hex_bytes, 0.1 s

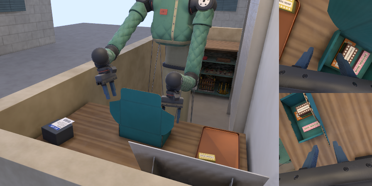R -138 474 1087, 26 95 -17, -55 0 -83, 40. L 172 584 1033, -5 97 -25, -99 -1 17, 64. Base. Camera 709, 1 39 92, 100 -2 0

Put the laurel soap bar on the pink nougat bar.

7FA8017FE800800800A2985D70E81887C7EB6766B5800800800
